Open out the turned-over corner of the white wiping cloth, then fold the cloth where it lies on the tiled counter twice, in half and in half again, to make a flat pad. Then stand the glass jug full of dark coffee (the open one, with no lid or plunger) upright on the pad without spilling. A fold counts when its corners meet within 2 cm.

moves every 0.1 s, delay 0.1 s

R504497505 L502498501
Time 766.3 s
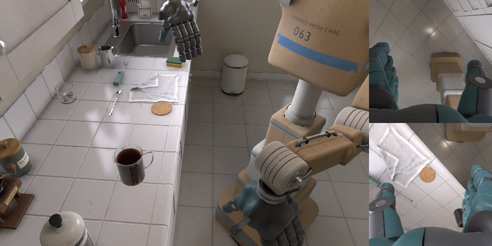C542 R490630513500600501564500424156t500404681i543593684m514593684r486593684l457593684e527546586 L542669332500600500436500577157t500597680i543407683m514407683r486407683l457407683e610621376

Rt500506500i500494500m500494500r500494500l500494500e500503502
R502497506t500511500i500489500m500489500r500489500l500489500
R502497506t500511500i500489500m500489500r500489500l500489500e499498501
Rt500510499i500489500m500489500r500489500l500489500
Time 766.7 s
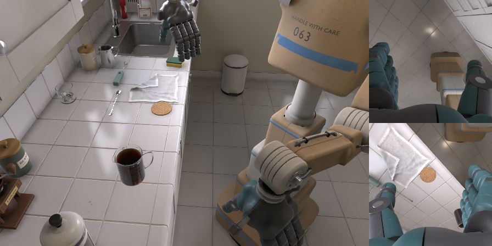C542 R489630513501600501565500424149t500411682i543585684m514585684r486585684l457585684e527546586 L542669332500600500436500577157t500597680i543407683m514407683r486407683l457407683e610622376

Rt500509499i500489500m500489500r500489500l500489500
Rt500510499i500489499m500489499r500489499l500489499
Rt500510499i500490499m500490499r500490499l500490499 L502499500
Rt500510500i500489500m500489500r500489500l500489500
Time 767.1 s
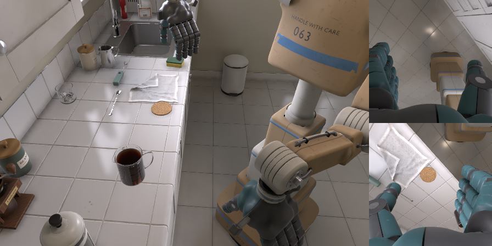C542 R489630513500600501565500424124t500422681i543572684m514572684r486572684l457572684e527545585 L542669332500600500436500577157t500597680i543407683m514407683r486407683l457407683e610622376

Rt500511500i500488500m500488500r500488500l500488500
Rt500511500i500488500m500488500r500488500l500488500
Rt500511500i500488500m500488500r500488500l500488500
R505495505t500511500i500488500m500488500r500488500l500488500 L502496500
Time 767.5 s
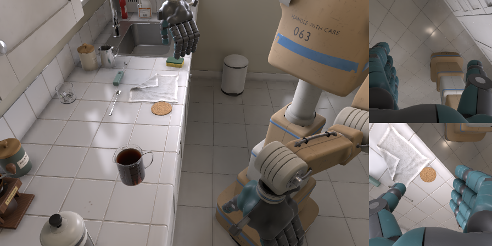C542 R489630513500600501565500424100t500433681i543558684m514558683r486558684l457558683e527545585 L542669332500600500436500577157t500597680i543407683m514407683r486407683l457407683e610621376

R504488505t500511500i500488500m500488500r500488500l500488500e499495501 L502489500e496486500
R504481505t500511500i500488500m500488500r500488500l500488500e499490502 L502482500e496478500
R505478506500500501500t500511500i500488500m500488500r500488500l500488500e499489503 L502479500e496475500
R505481506t500511500i500488500m500488500r500488500l500488500e498494504 L503483501e496478500
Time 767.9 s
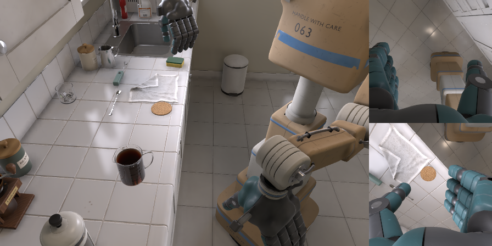C542 R489625513500600501564500424075t500444681i543545684m514545684r486545684l457545684e527542585 L541664332500600500436500577157t500597680i543407683m514407683r486407683l457407683e610618376

R505488505t500512500i500495500m500495500r500495500l500495500e498500503 L502491501e496485500
Rt500512500i500495500m500495500r500495500l500495500
Rt500512500i500496500m500496500r500496500l500496500
Rt500503499i500497499m500497499r500497499l500497499 L502498500
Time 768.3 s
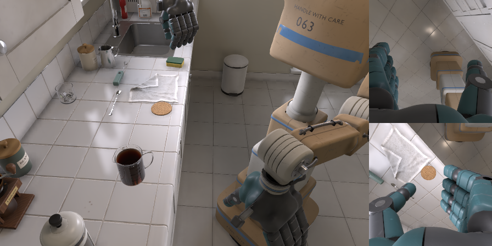C542 R489622514500600501564501424055t500455681i543536684m514536684r486536684l457536684e527539586 L542661332500600500436500577157t500597680i543407683m514407683r486407683l457407683e610613376

Rt500501500i500499500m500499500r500499500l500499500
Rt500505500i500499500m500499500r500499500l500499500
R505497505t500509499i500497500m500497500r500497500l500497500
R506498502498501499500t500501500i500499500m500499500r500499500l500499500
R509499498496501497500t500502500i500501500m500501500r500501500l500501500
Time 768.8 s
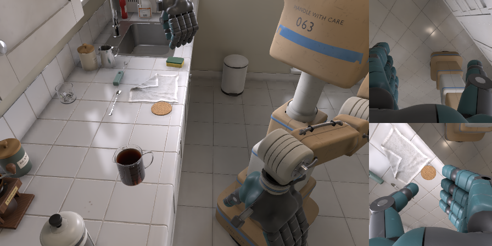C542 R489622513500600501565501424046t500461681i543533683m514533683r486533683l457533683e527539586 L542661332500600500436500577157t500597680i543407683m514407683r486407683l457407683e610613376

R511501494494502496500i500501500m500501500r500501500l500501500e499505502
R514502489492503495500t500501500e499504503
R516501484489505494500e500508502
R517500480487506492500e499511504
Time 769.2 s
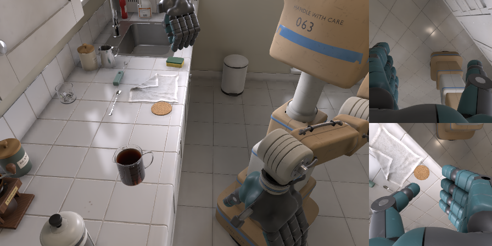C542 R492624509506600492562490422045t500463680i543533683m514533683r486533683l457533683e527540586 L542661332500600500436500577157t500597680i543407683m514407683r486407683l457407683e610613376

R517499476485508491500e499512504
R516497472483510490500
R514493469481512489500
R510489468479514488500
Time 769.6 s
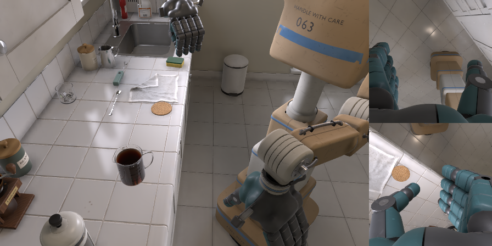C542 R499624494518592466546461420044t500463680i543533683m514533683r486533683l457533683e527543588 L542661332500600500436500577157t500597680i543407683m514407683r486407683l457407683e610613376

R504486467478518487500
R497483468478521487500
R489480471478524486500
R478479476478527486500
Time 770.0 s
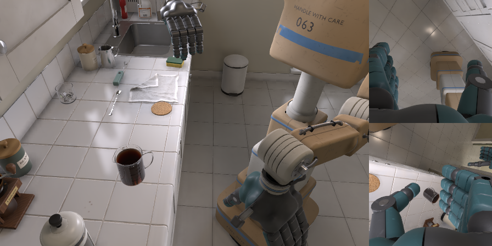C542 R498619477520572434514431429044t500463680i543533683m514533683r486533683l457533683e527546589 L542661332500600500436500577157t500597680i543407683m514407683r486407683l457407683e610613376

R468481484479530486500
R459484494481533485500
R450490505483536484500
R445498518486539484500
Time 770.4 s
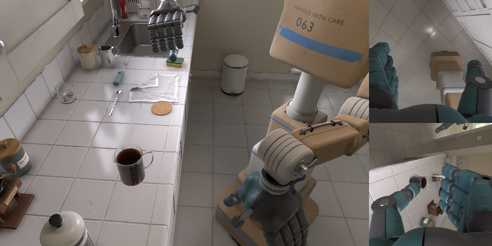C542 R484613469501549413474416452044t500463680i543533683m514533683r486533683l457533683e528550591 L542661332500600500436500577157t500597680i543407683m514407683r486407683l457407683e610613376

R442508532489541483500
R443520547492542482500
R448531561495544481500
R459541574498544480500e508510508
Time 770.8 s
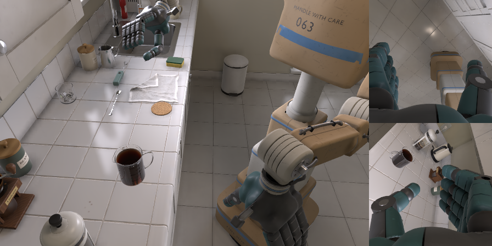C542 R456618480460540418435424495044t500463680i543533683m514533683r486533683l457533683e531557595 L542661332500600500436500577157t500597680i543407683m514407683r486407683l457407683e610613376

R473550584501543479500e509509508
R489549582503541478500e507507506
R499537568502538479500
R507525552502533480500
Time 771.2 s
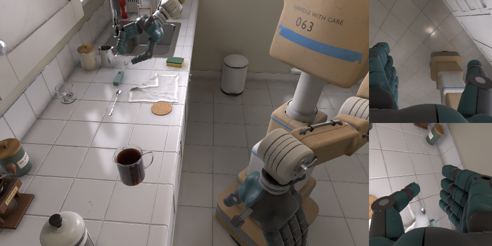C542 R440640513433557453426448542044t500463680i543533683m514533683r486533683l457533683e535562598 L542661332500600500436500577157t500597680i543407683m514407683r486407683l457407683e611613376

R514523544504529480500
R523523539505526479500
R532523533505523477500
R537521528505519477500
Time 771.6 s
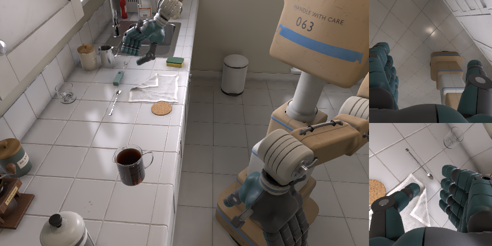C542 R444653533440578485439467572044t500463680i543533683m514533683r486533683l457533683e535563598 L542661332500600500436500577157t500597680i543407683m514407683r486407683l457407683e610613376

R525517526507510482500
R509515525508501487500
R503515521507497489500
R505516517506495489500
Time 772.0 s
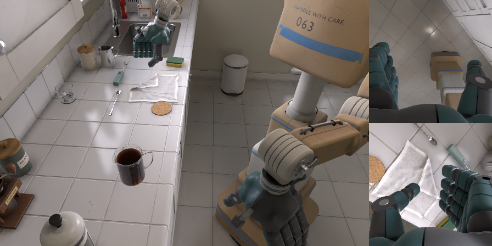C542 R454663545462593502444475579044t500463680i543533683m514533683r486533683l457533683e535571598 L542661332500600500436500577157t500597680i543407683m514407683r486407683l457407683e611613376

R508516512505494488500
R511515507503494489500
R512513503502494490500
R512511502501494491500
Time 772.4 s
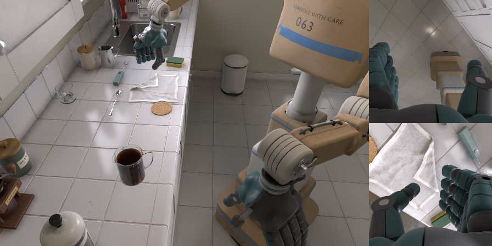C542 R456671551479598506433481572044t500463680i543533683m514533683r486533683l457533683e536585596 L541661332500600500436500577157t500597680i543407683m514407683r486407683l457407683e611613376

R511510500500495492500
R510508499500496493500
R509506498499496494500
R507503498499497496500
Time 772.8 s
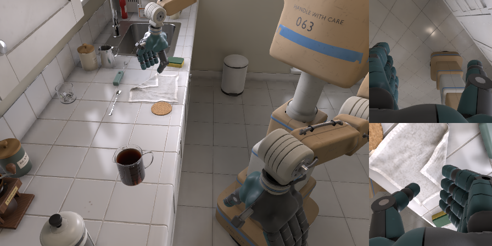C542 R461677551491599505426490566044t500463680i543533683m514533683r486533683l457533683e535593593 L542661332500600500436500577157t500597680i543407683m514407683r486407683l457407683e611613376

R505501499500498498500
R503499500
hold
hold
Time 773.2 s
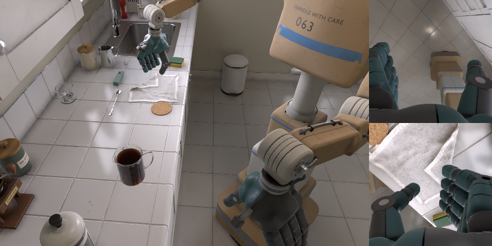C542 R462679550495600504423494563044t500463680i543533683m514533683r486533683l457533683e535596592 L542661332500600500436500577157t500597680i543407683m514407683r486407683l457407683e611613376

hold
hold
R503496501
R504495501
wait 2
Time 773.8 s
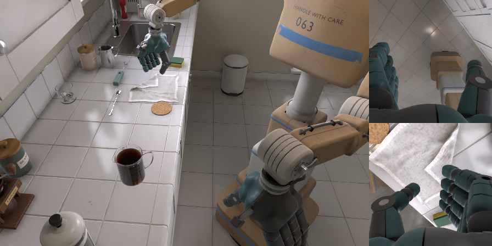C542 R463678550495600504423494563044t500463680i543533683m514533683r486533683l457533683e535595592 L542661332500600500436500577157t500597680i543407683m514407683r486407683l457407683e611613376

R501499500
R500504499499500499500
R498512498498500498500
R496523497497500497500
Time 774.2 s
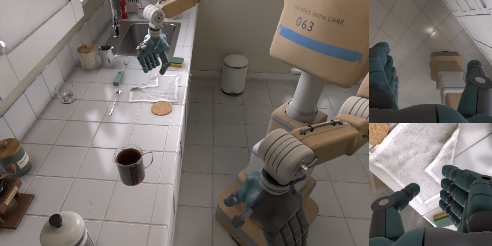C542 R462680550496600503423495564044t500463680i543533683m514533683r486533683l457533683e535596592 L542661332500600500436500577157t500597680i543407683m514407683r486407683l457407683e611613376

R494531496497499496500
R495530496497499496500
R498525496498499498500
R500517498499500500500
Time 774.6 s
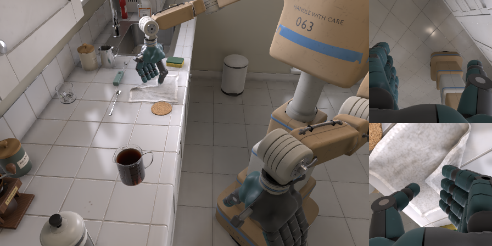C542 R459693548503600498422503563044t500463680i543533683m514533683r486533683l457533683e534609583 L541661332500600500436500577157t500597680i543407683m514407683r486407683l457407683e610613376

R502511500
R503506501
R502503500
hold
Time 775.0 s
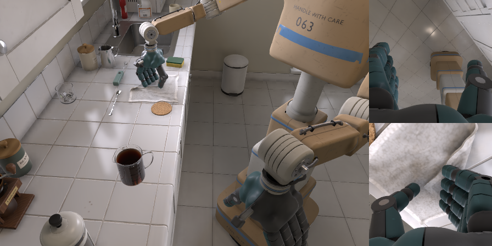C542 R459698548503600498422504563044t500463680i543533683m514533683r486533683l457533683e534613579 L542661332500600500436500577157t500597680i543407683m514407683r486407683l457407683e611613376

R502501500
hold
hold
R501500501500500499500t500503500i500498500m500498500r500498500l500498500
R500500502t500505500i500496500m500496500r500496500l500496500
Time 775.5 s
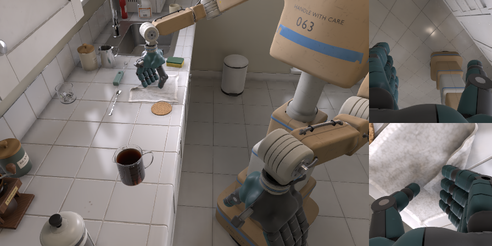C542 R459699548502600498422503563044t500463680i543533683m514533683r486533683l457533683e534614579 L542661332500600500436500577157t500597680i543407683m514407683r486407683l457407683e610613376

R499500502t500505500i500496500m500496500r500496500l500496500
R499500502t500505500i500496500m500496500r500496500l500496500
R500500502t500505500i500496500m500496500r500496500l500496500
R500500502t500505500i500496501m500496501r500496501l500496501
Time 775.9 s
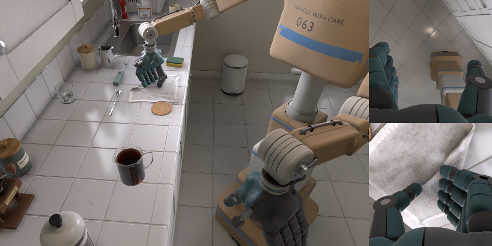C542 R458699549503600498422503563035t500467680i543528683m514528683r486528683l457528683e533614578 L542661332500600500436500577157t500597680i543407683m514407683r486407683l457407683e610613376

R500500502t500505500i500497501m500497501r500497501l500497501
R500499502t500505500i500496500m500496500r500496500l500496500
R500500502t500505500i500495500m500495500r500495500l500495500
R500500502t500505500i500495500m500495500r500495500l500495500
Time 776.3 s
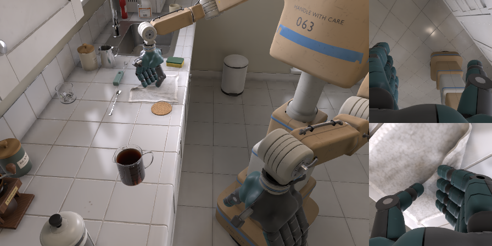C542 R457699550502600498422503563026t500472680i543524683m514524683r486524683l457524683e533613578 L542661332500600500436500577157t500597680i543407683m514407683r486407683l457407683e610613376

R500500502t500505500i500496500m500496500r500496500l500496500
R500500502t500505500i500496500m500496500r500496500l500496500
R500500502t500505500i500496500m500496500r500496500l500496500
R500500502t500505500i500496501m500496501r500496501l500496501
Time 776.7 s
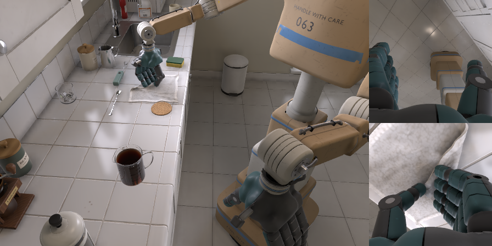C542 R456699550503600498422503563015t500477680i543518683m514518683r486518683l457518683e532613577 L542661332500600500436500577157t500597680i543407683m514407683r486407683l457407683e610613376

Rt500505500i500496501m500496501r500496501l500496501
R501499501t500505500i500496500m500496500r500496500l500496500
Rt500505500i500495500m500495500r500495500l500495500
R502498501t500505500i500495500m500495500r500495500l500495500
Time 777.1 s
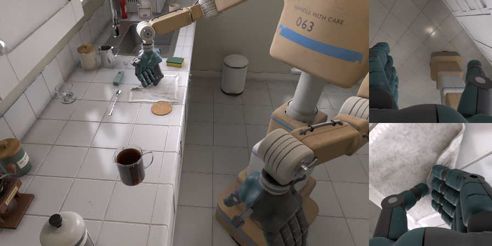C542 R455699551503600498422503563005t500482680i543513683m514513683r486513683l457513683e531613577 L542661332500600500436500577157t500597680i543407683m514407683r486407683l457407683e610613376

R501494501t500505500i500495500m500495500r500495500l500495500
R499490502t500506500i500495500m500495500r500495500l500495500
R497485504t500501500i500494500m500494500r500498500l500494500
R496482505t500504498i500498499m500498499l500498499
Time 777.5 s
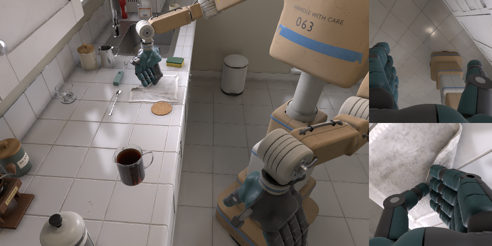C542 R454697552503600498422504563000t500484681i543509684m514509684r486509684l457509684e531612577 L542661332500600500436500577157t500597680i543407683m514407683r486407683l457407683e611613376

R497483504t500513494i500494497m500494497r500494497l500494497
R499488502t500523490i500491496m500491496r500491496l500491496
R500492501t500528486i500488495m500488495r500488495l500488495
Rr500488495
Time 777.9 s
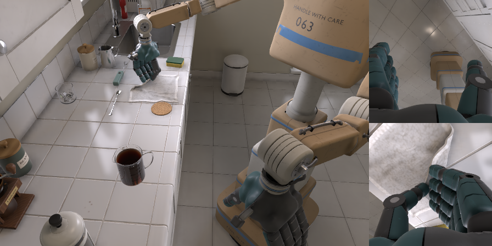C542 R452691553503600498422504563000t500484681i543508684m514508684r486508684l457508684e529608579 L542661332500600500436500577157t500597680i543407683m514407683r486407683l457407683e611613376

hold
hold
R500495503500500501500
R496491505
R490487509501500502500
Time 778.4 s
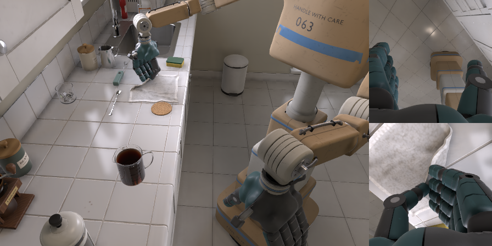C542 R452690554503600498422503563000t500485681i543507684m514507684r486507684l457507684e529608579 L542661332500600500436500577157t500597680i543407683m514407683r486407683l457407683e611613376

R485485513502500502500
R483489516
R484497514500500501500
R487505512
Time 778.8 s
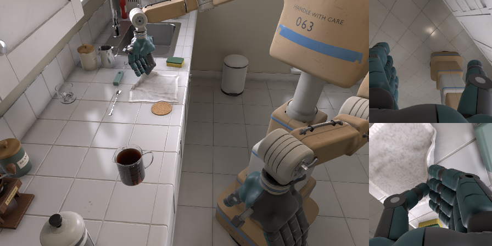C542 R445686559501600500422501563000t500485681i543507684m514507684r486507684l457507684e525605577 L542661332500600500436500577157t500597680i543407683m514407683r486407683l457407683e611613376

R489509511
R490510509
R492510508
R495507506
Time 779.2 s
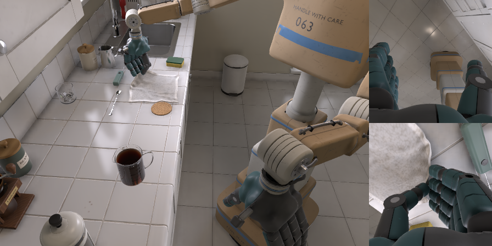C542 R439690564501600499422501563000t500485681i543507684m514507684r486507684l457507684e520606570 L542661332500600500436500577157t500597680i543407683m514407683r486407683l457407683e611613376

R499503504r500489495
R501500502t500516491i500498497m500498497r500498497l500498497
R501498501t500495497i500513499m500513499r500513499l500513499
R501497501t500481499i500524500m500516499r500516499l500524500
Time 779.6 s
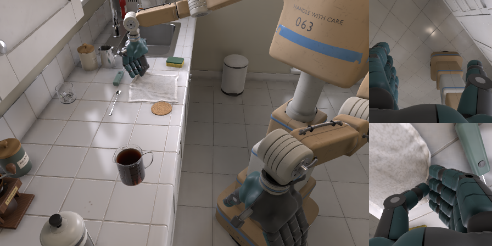C542 R436693566501600499422501563000t500485681i543508684m514508684r486508684l457508684e518606566 L542661332500600500436500577157t500597680i543407683m514407683r486407683l457407683e611613376

R501496501t500476500m500524500r500524500
R500494501t500479501i500516500r500518500l500516500
R499491502t500489501i500509500m500509500r500509500l500509500
R498487502500501500500
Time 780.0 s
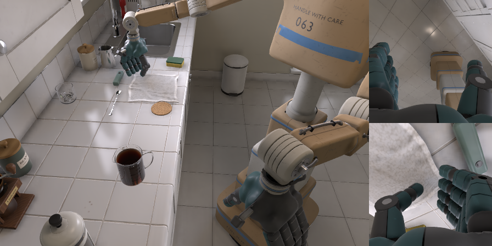C542 R435692567500600500422501563040t500466680i543532683m514532683r486532683l457532683e516605564 L542661332500600500436500577157t500597680i543407683m514407683r486407683l457407683e611613376

R497483500500503500500
R498483489501508501500
R500486475501515501500
R503491457501523501500
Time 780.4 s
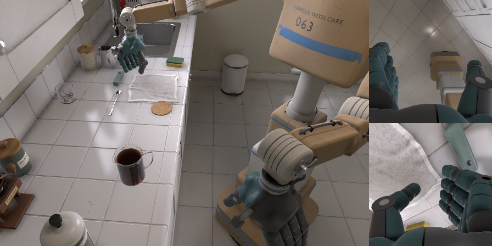C542 R433688566500600500426500567044t500464680i543533683m514533683r486533683l457533683e515603564 L542661332500600500436500577157t500597680i543407683m514407683r486407683l457407683e611613376

R506495442502529501500
R508498436502530500500
R507498438501530500500
R507498443501528501500
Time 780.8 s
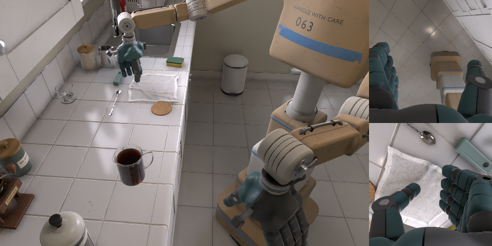C542 R434686543500600503458497591044t500464680i543533683m514533683r486533683l457533683e516609559 L542661332500600500436500577157t500597680i543407683m514407683r486407683l457407683e611613376

R507498452501524501500
R506497467500517500500
R504497480499510500500
R503498491499505500500
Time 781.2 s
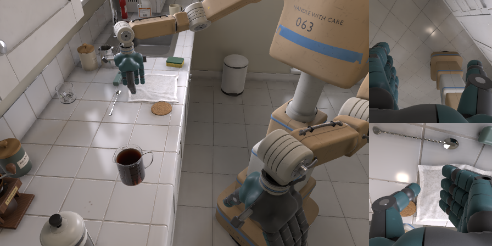C542 R436686522500600504493496600044t500464680i543533683m514533683r486533683l457533683e515614548 L542661332500600500436500577157t500597680i543407683m514407683r486407683l457407683e611614377

L502498501
hold
hold
R502503501
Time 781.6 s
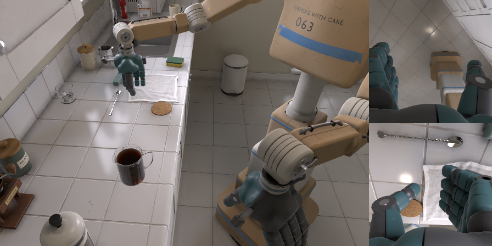C542 R436686519500600503497497600044t500464680i543533683m514533683r486533683l457533683e515615547 L542661332500600500436500577157t500597680i543407683m514407683r486407683l457407683e611614377

R501510501
R500517501500501500500
R499519502500502501500
R500518502500502501500
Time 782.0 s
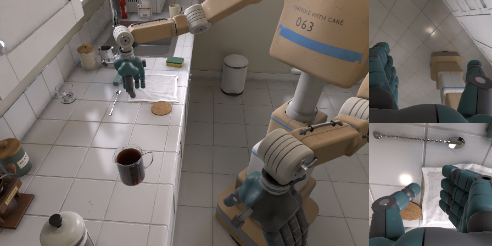C542 R435691520501600503498497600044t500464680i543533683m514533683r486533683l457533683e514615544 L542661332500600500436500577157t500597680i543407683m514407683r486407683l457407683e611613377

R501515502
R502512500
R503507500
R502503500
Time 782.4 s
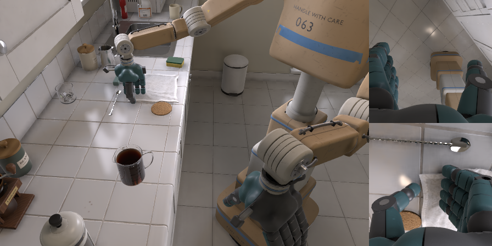C542 R434699520501600503500497600044t500464680i543533683m514533683r486533683l457533683e514616540 L541661332500600500436500577157t500597680i543407683m514407683r486407683l457407683e611614377

R503503501
R503503501
R503503501501501500500
hold
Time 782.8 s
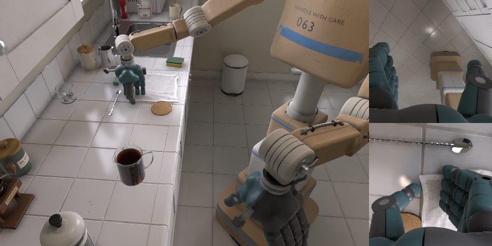C542 R434700520500600502499498600043t500464680i543533683m514533683r486533683l457533683e514616539 L542661332500600500436500577157t500597680i543407683m514407683r486407683l457407683e611613377

hold
R503502503t500502500i500498500m500498500r500498500l500498500
R503501504t500504500i500496500m500496500r500496500l500496500
R503500505i500496500m500496500r500496500l500496500
